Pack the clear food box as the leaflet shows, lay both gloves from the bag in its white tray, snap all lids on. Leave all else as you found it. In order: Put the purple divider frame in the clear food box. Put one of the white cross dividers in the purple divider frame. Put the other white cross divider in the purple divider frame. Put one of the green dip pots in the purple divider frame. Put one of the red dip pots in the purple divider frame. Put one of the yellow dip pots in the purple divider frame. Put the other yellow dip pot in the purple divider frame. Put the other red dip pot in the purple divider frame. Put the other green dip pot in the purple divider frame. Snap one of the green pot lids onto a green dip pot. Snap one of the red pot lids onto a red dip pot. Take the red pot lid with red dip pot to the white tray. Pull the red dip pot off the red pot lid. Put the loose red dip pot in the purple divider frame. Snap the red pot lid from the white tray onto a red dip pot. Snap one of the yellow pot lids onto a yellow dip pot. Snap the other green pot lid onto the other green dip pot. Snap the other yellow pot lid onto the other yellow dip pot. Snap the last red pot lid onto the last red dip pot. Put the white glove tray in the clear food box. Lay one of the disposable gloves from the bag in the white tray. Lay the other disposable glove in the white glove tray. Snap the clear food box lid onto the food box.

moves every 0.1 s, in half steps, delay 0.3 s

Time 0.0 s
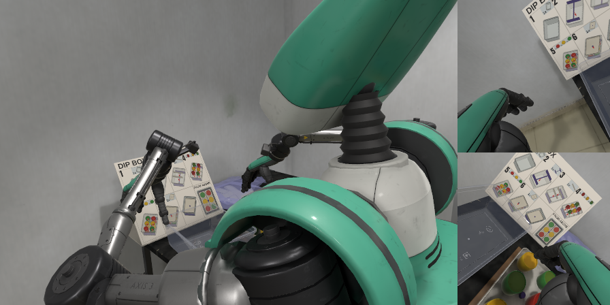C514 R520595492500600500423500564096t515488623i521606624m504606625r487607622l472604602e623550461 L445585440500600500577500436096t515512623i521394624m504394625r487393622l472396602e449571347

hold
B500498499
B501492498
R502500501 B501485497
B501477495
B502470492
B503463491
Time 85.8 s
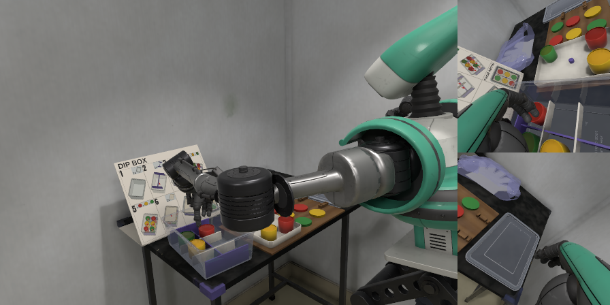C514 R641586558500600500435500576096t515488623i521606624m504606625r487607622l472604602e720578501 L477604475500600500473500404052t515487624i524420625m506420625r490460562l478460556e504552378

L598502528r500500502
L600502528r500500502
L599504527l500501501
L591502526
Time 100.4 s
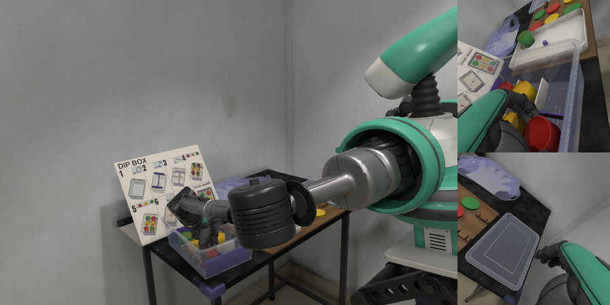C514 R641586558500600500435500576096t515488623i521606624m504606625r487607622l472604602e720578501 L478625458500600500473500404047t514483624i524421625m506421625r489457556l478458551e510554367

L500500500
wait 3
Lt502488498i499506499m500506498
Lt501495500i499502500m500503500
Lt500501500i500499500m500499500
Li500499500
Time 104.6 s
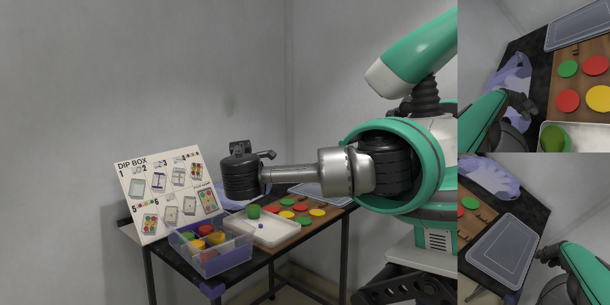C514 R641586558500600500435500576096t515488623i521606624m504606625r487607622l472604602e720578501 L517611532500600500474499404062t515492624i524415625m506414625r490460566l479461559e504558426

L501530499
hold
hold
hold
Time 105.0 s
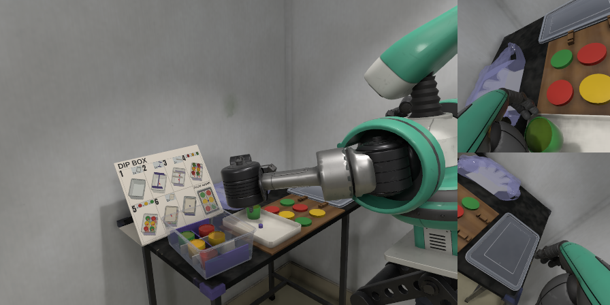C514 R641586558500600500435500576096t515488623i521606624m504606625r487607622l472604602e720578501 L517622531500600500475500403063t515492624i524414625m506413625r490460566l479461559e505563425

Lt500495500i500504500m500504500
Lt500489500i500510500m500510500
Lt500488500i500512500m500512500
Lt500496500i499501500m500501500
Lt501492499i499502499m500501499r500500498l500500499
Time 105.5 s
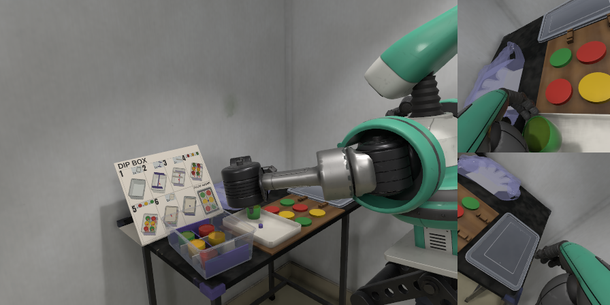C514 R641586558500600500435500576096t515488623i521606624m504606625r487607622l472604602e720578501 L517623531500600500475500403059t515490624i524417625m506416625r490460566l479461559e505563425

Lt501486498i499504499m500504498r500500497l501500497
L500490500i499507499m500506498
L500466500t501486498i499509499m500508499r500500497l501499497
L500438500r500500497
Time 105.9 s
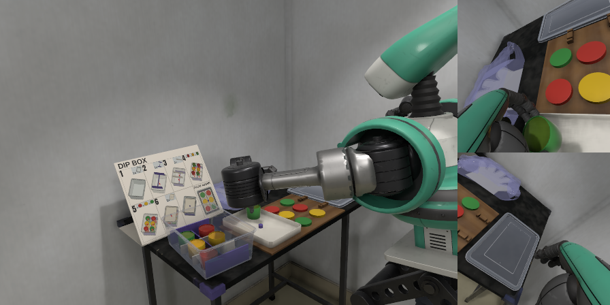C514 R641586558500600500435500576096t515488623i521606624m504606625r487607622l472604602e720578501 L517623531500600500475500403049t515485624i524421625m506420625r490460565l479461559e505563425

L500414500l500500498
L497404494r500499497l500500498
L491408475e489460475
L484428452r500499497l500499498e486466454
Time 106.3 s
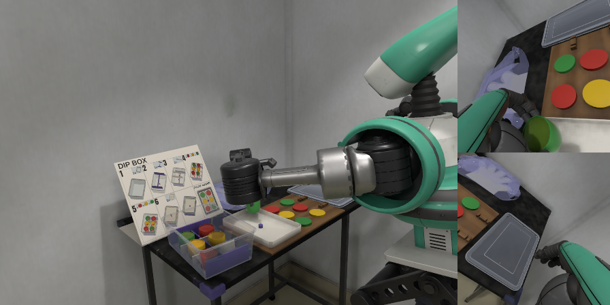C514 R641586558500600500435500576096t515488623i521606624m504606625r487607622l472604602e720578501 L517614531500600500475500403047t515483624i524422625m506421625r490460561l479460555e505561425

L475462424e484484425
L468488405e488496409
L466500399t500486497r500499499l500499499
L466500399
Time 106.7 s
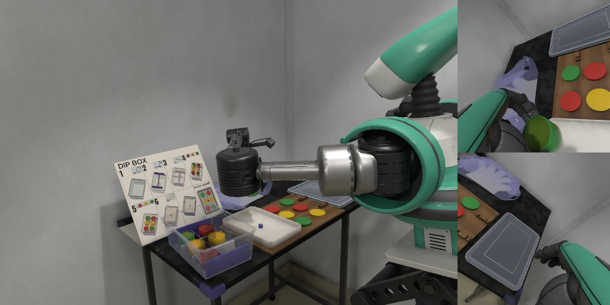C514 R641586559500600500435500576096t515488623i521606624m504606625r487607622l472604602e720578501 L515598526500600500475500403047t515484624i524422625m506421625r490459558l479460553e502553420

L466504399
L464502400t500486498r500499499l500500499
L466504399499502499500
L466502399
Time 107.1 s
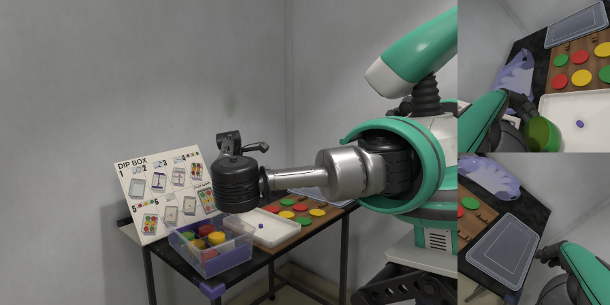C514 R641586558500600500435500576096t515488623i521606624m504606625r487607622l472604602e720578501 L507596503500600501475501403047t515484624i524422625m506421625r490458557l478458552e500553399

L466502402
L468502410
L477504429
L486502454
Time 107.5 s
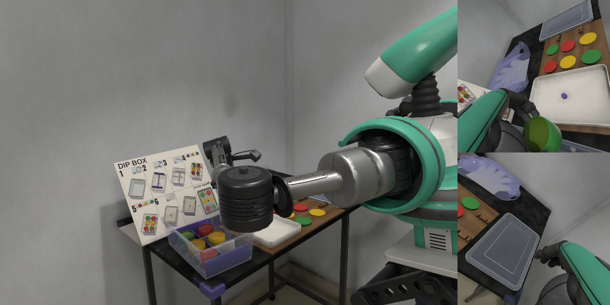C514 R641586558500600500435500576096t515488623i521606624m504606625r487607622l472604602e720578501 L499597482500600501474501403047t514484624i524422625m506421625r490457556l478458551e504553379

L493500480
L497500494
hold
hold
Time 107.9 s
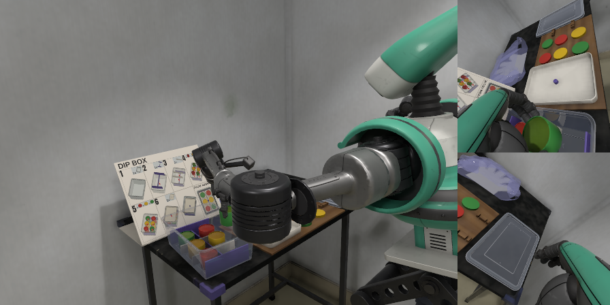C514 R641586558500600500435500576096t515488623i521606624m504606625r487607622l472604602e720578501 L494597469500600501474500403047t514484624i524422625m506422625r490457556l478458551e510551367

L500528500
L501560499
L501582499
L500588500
L500584500
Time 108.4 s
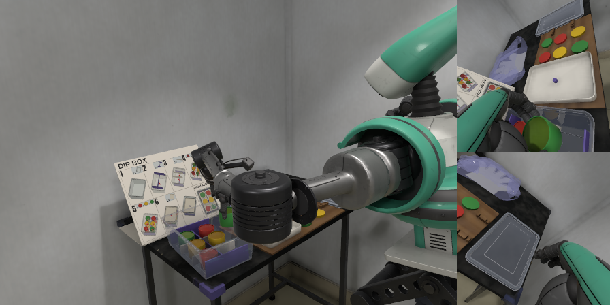C514 R641586558500600500435500576096t515488623i521606624m504606625r487607622l472604602e720578501 L494599469500600500474500403047t514484624i524422625m506422625r490457556l478458551e510551366

L501570499
L501552499t502485498i500507499
L499534499
L500518500
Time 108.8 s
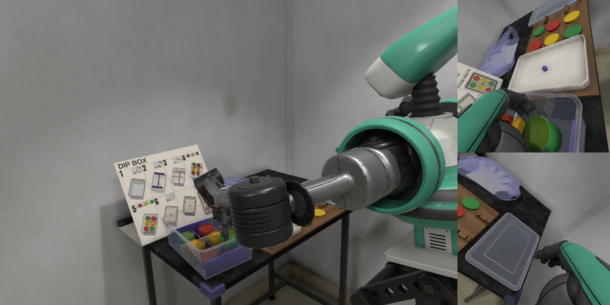C514 R641586558500600500435500576096t515488623i521606624m504606625r487607622l472604602e720578501 L494618469500600500474500404047t514484624i524422625m506422625r490457556l478458551e509554368

hold
L501504499
hold
L499500501
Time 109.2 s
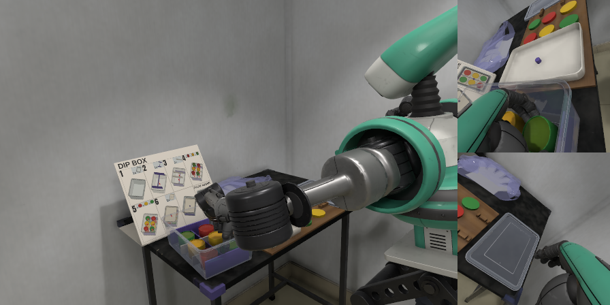C514 R641586558500600500435500576096t515488623i521606624m504606625r487607622l472604602e720578501 L494626469500600500474500403047t515484624i524422625m506422625r490457556l478458551e509556369

hold
hold
hold
L500500500
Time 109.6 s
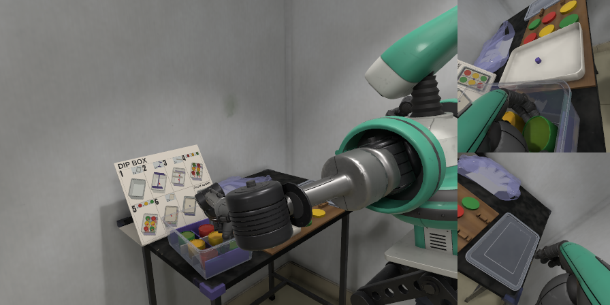C514 R641586558500600500435500576096t515488623i521606624m504606625r487607622l472604602e720578501 L494625469500600500474500404047t515484624i524422625m506422625r490457556l478458551e509556369

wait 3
Lt501486498
Lt500493499i499503500m500503499
Lt500501500i500499500m500499500
hold
Lt500501500i500498500m500498500
Lt500501500
hold
L500480500
L501450499
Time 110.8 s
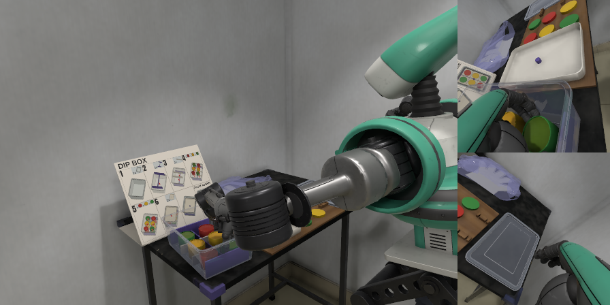C514 R641586558500600500435500576096t515488623i521606624m504606625r487607622l472604602e720578501 L494625469500600500474500404051t515486624i524420625m506420625r490457556l478458551e509556369

L503420500t500501500r500501502l501501502
L507404505r500501504l500501503
L527418521r500503505l501503504
L556448544r500501506l501501505
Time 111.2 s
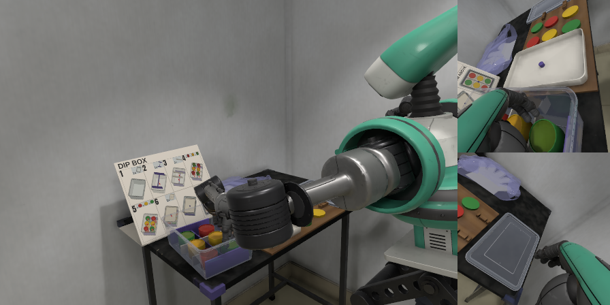C514 R641586558500600500435500576096t515488623i521606624m504606625r487607622l472604602e720578501 L494619469500600500474500403052t515486624i524420625m506419625r490458556l478459551e509555368

L575476559
L584492564500498500500r500499503l500500503
L586498566r500500502
L584498564r500500502l500500502e477506561
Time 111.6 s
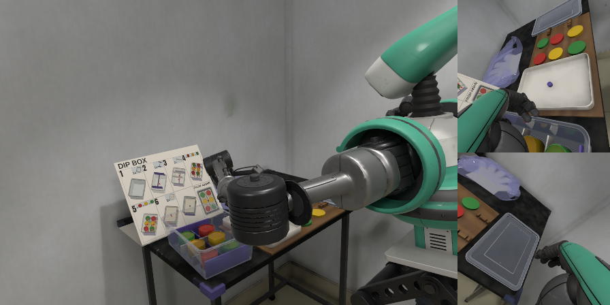C514 R641586558500600500435500576096t515488623i521606624m504606625r487607622l472604602e720578501 L502604475500600500474500403053t515487624i524420625m506419625r490460563l479461556e508553369

L586498563501498499500e479506570
L587500564
L587500564i499500500
L586500563500498500500
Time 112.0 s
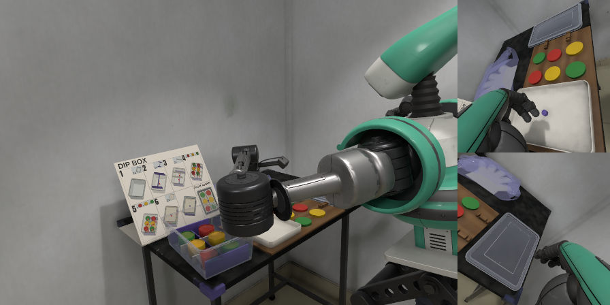C514 R641586558500600500435500576096t515488623i521606624m504606625r487607622l472604602e720578501 L521603488500600500475500403053t515487624i524420625m506419625r490460565l478461559e504556380

L584500564
L584504564e502508595
L579520558
L568546552
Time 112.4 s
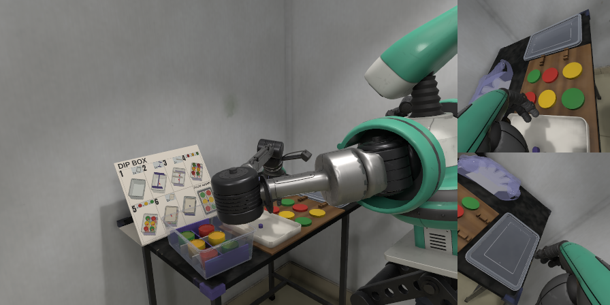C514 R641586558500600500435500576096t515488623i521606624m504606625r487607622l472604602e720578501 L538603500500600500476500403053t515487624i524420625m506419625r490459566l479461559e501559398

L553562538
L537560526
L518540514
L507518505
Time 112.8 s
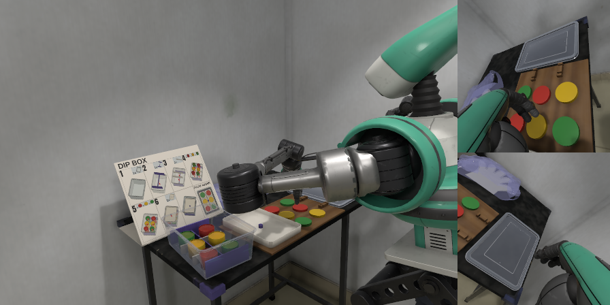C514 R642586558500600500435500576096t515488623i521606624m504606625r487607622l472604602e720578501 L556610514501600500476500403053t515487624i523420625m506419625r490459566l479461559e503562417

hold
hold
L499502499i500499500
L500524497501498501500t500506500i500494500m500494500
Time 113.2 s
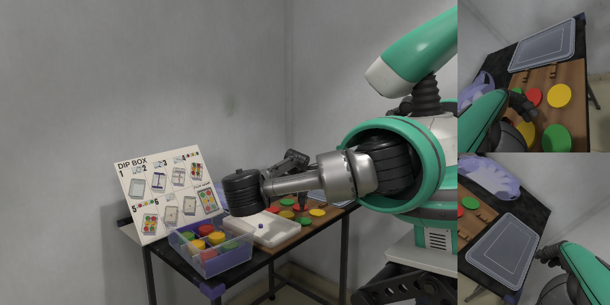C514 R641586558500600500435500576096t515488623i521606624m504606625r487607622l472604602e720578501 L560617517501600500477500403053t515487624i523420625m506419625r490459566l479461559e506567423

L503548495t500508500i500492500m500492500
L503558495e504522496
L502554496e503518497
L501538499
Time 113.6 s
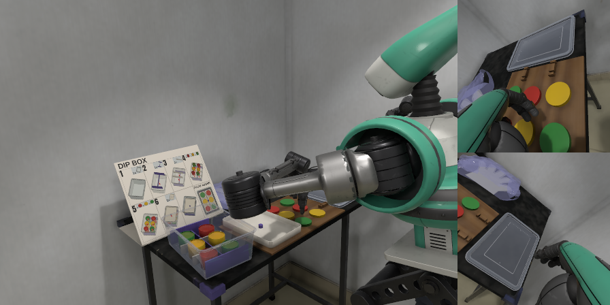C514 R641586558500600500435500576096t515488623i521606624m504606625r487607622l472604602e720578501 L560621516500600501477501403059t515490624i523416625m506416625r490459566l479461559e506568422

L500522500
L500510500
hold
hold
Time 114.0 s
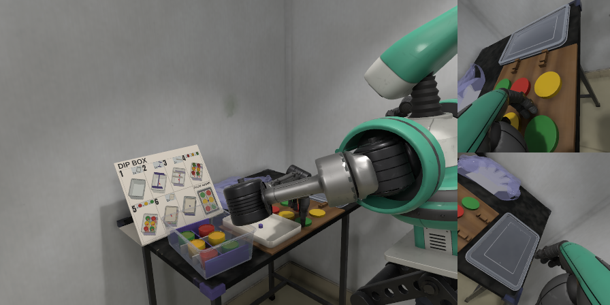C514 R641586558500600500435500576096t515488623i521606624m504606625r487607622l472604602e720578501 L560631516500600501477501403068t514495624i523412625m506411625r490459566l479461559e507573422

hold
L500502500
L500504500
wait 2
Lt501493500i500506500m501506500
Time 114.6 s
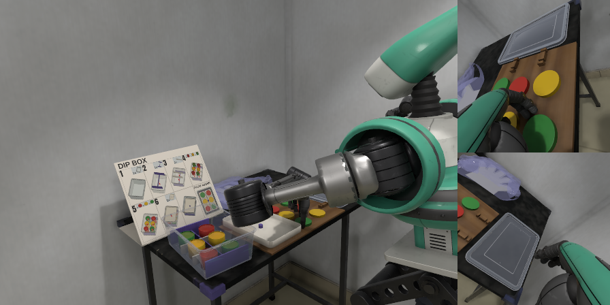C514 R641586558500600500435500576096t515488623i521606624m504606625r487607622l472604602e720578501 L560632516500600501477501403068t514495624i523412625m506412625r490459566l479461559e507573422

Lt501488500i500512500m500511500
Lt501495500i500501500m500502500
Lt500490500i500502500m500503500r500500498l500500499
Lt501486499i500503500m500502500r500500497l501500497
L500504500i500505500m500504500
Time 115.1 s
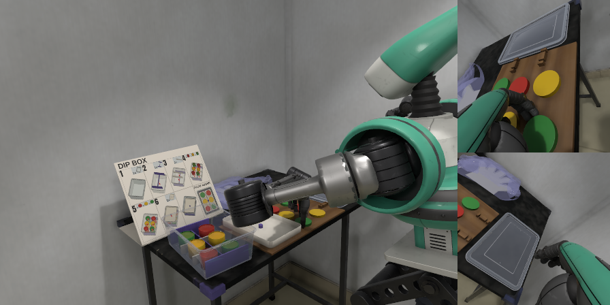C514 R641586558500600500435500576096t515488623i521606624m504606625r487607622l472604602e720578501 L560632516500600501478501403057t515491624i523419625m506418625r490459566l479461559e507574422

L500498500i500507499m500505499r500500497l501499497
L500486500t501488499m500506499r500500497
L499464501l500500498
L499442501i499507500r500500497l500500498
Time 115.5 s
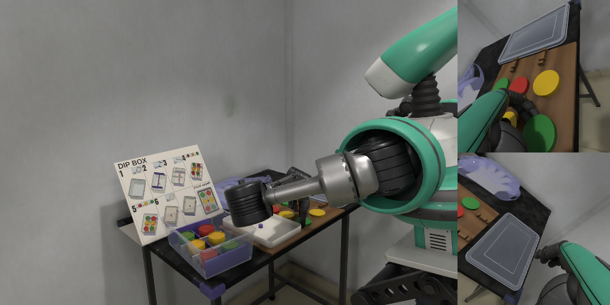C514 R641586558500600500435500576096t515488623i521606624m504606625r487607622l472604602e720578501 L560632516500600501478501403055t515488624i524418625m506418625r490459563l479461557e507574422

L482436495
L451440485500500500500r500499497l500499498
L422452476
L407464471e484466434
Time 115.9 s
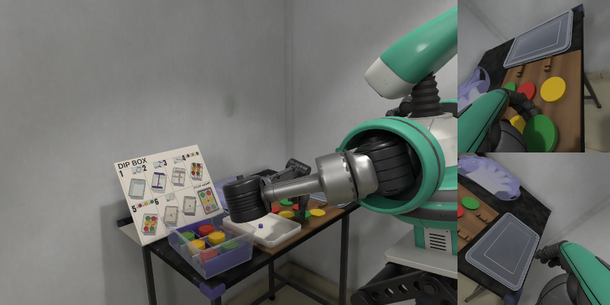C514 R641586558500600500435500576096t515488623i521606624m504606625r487607622l472604602e720578501 L560623516500600501477501403054t515488624i524418625m506418625r490460559l479460554e506571422

L400474469r499499499l500499498e487468431
L400474469
L401476470
L401474470r500499499
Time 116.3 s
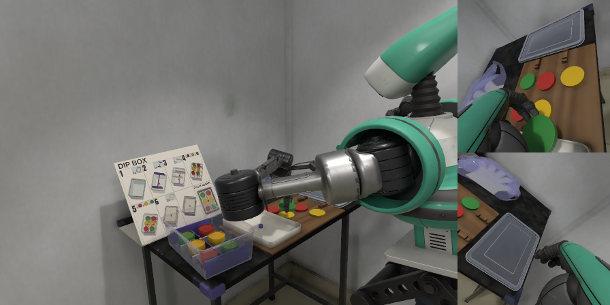C514 R641586558500600500435500576096t515488623i521606624m504606625r487607622l472604602e720578501 L543614511500600501478501403054t515488624i524419625m506418625r490459557l479459552e502564411

L400476469
L400476469
L400480469
L400486469
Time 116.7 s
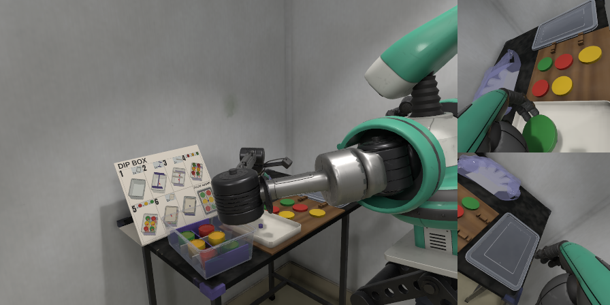C514 R641586558500600500435500576096t515488623i521606624m504606625r487607622l472604602e720578501 L521608505500600501478501403054t515488624i524419625m506418625r490458556l478458551e501560399

L400492469e501490486
L397498469500502500500
L398500470
L400502469500502500500
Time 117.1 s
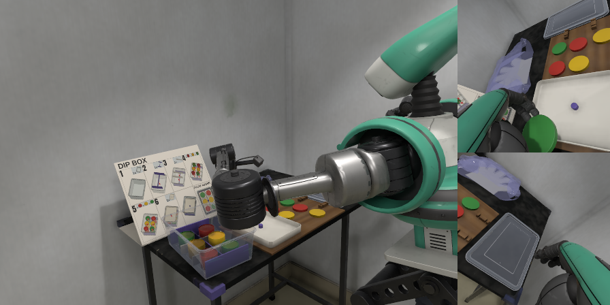C514 R641586558500600500435500576096t515488623i521606624m504606625r487607622l472604602e720578501 L499605498500600501477501403054t515488624i524419625m506418625r490457556l478458551e501558392

L400502469499502501500
L400502469499502501500
L411500472500502500500
L430500479500502500500
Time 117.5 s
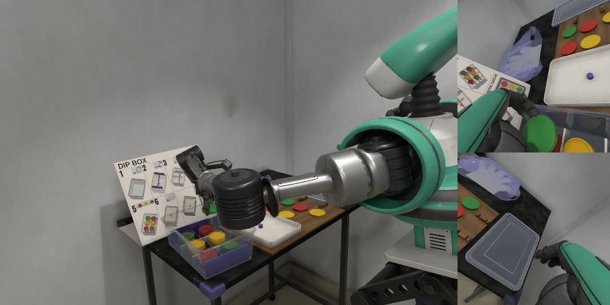C514 R641586558500600500435500576096t515488623i521606624m504606625r487607622l472604602e720578501 L477605492500600501476502403054t515488624i524419625m506418625r490457556l478458551e501558392

L455500486
hold
hold
hold
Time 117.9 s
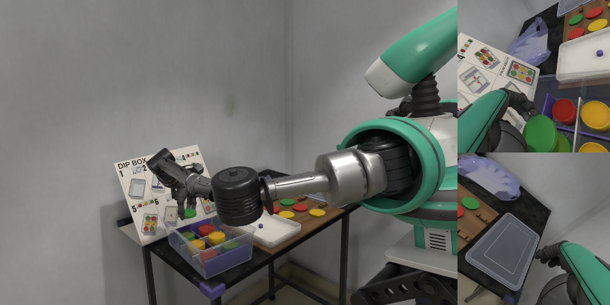C514 R641586558500600500435500576096t515488623i521606624m504606625r487607622l472604602e720578501 L459605487501600501474501403054t515488624i524419625m506418625r490457556l478458551e501559398

hold
L499526499e500502500
L500552497e501510499
L500566497
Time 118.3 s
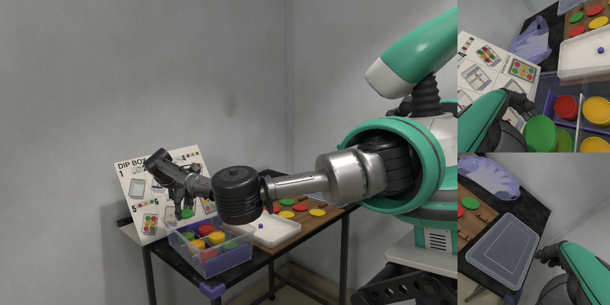C514 R641586558500600500435500576096t515488623i521606624m504606625r487607622l472604602e720578501 L459605487500600501474501403054t515488624i524419625m506418625r490457556l478458551e501559399

L501564499
L501548499
L500530500
L500520500
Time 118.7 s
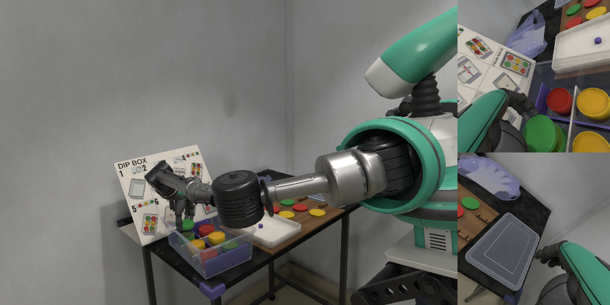C514 R641586558500600500435500576096t515488623i521606624m504606625r487607622l472604602e720578501 L458616486500600501474501403054t515488624i524419625m506418625r490457556l478458551e501561399

L500516500
L500510500
hold
hold
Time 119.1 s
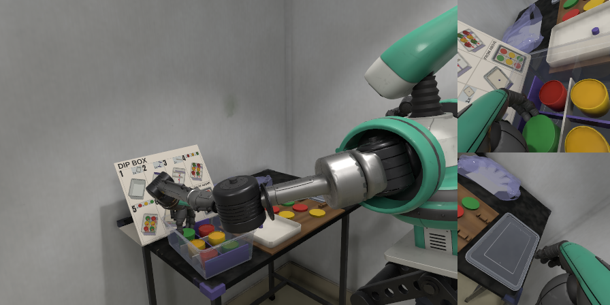C514 R641586558500600500435500576096t515488623i521606624m504606625r487607622l472604602e720578501 L458623486500600501475501403054t515488624i524419625m506418625r490457556l478458551e502564400

Lt501491500i499505500m500504500
Lt500497500i500502500m500501500
Lt500501500i500499500m500499500
Lt500501500i500499500m500499500
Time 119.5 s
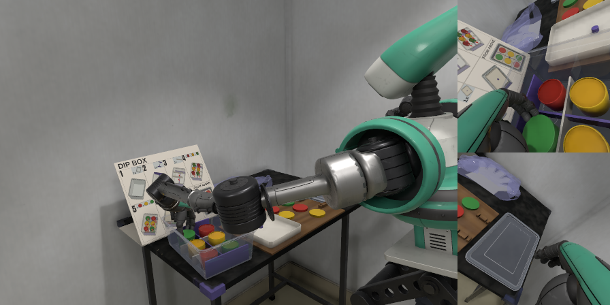C514 R641586558500600500435500576096t515488623i521606624m504606625r487607622l472604602e720578501 L458623486500600501475501403054t515488624i524419625m506418625r490457556l478458551e502565400

Lt500502500i500498500m500498500
Li500498500m500498500
hold
L500498500t500501500r500502502l500501501
L500494500r500502506l500502505
L500486500499502501500r500500505l500501504
L501480499496502501500r500500503l500500504
